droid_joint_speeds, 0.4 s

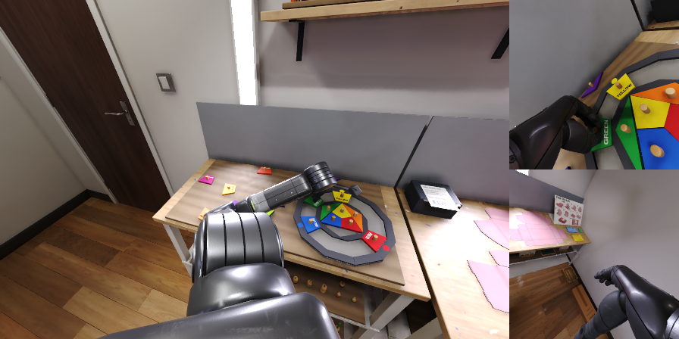R joints 20 128 27 92 125 -90 17, 312 -386 552, 0 0 -100, 100 0 0, 96, tips 15 -12 123, 21 106 124, 4 106 125, -13 107 122, -28 104 102. L joints -10 46 26 117 15 -93 47, 335 563 54, -5 12 -99, -58 -81 -7, 4, tips 15 -36 125, 24 -55 126, 6 -56 126, -10 -40 63, -21 -39 57. Torso joints 276. Base. Head 79 36. Camera 32 87 582, 12 80 -59, 98 -19 -5

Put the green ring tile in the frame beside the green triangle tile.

[0.00, 0.00, 0.00, 0.00, 0.00, 0.00, 0.00, 0.00, 0.000, 0.000, 0.000, 0.000, 0.000, 0.000, 0.000, 0.000, 0.000, 0.000, 0.000, 0.000, 0.000, 0.000, 0.000, -0.04, -0.11, 0.23, -0.07, 0.25, 0.13, -0.08, 1.00, 0.000, 0.000, 0.000, 0.000, 0.000, 0.000, 0.000, 0.000, 0.000, 0.000, 0.000, 0.000, 0.000, 0.000, 0.000, 0.000, 0.000, 0.000, 0.000, 0.00, 0.00]
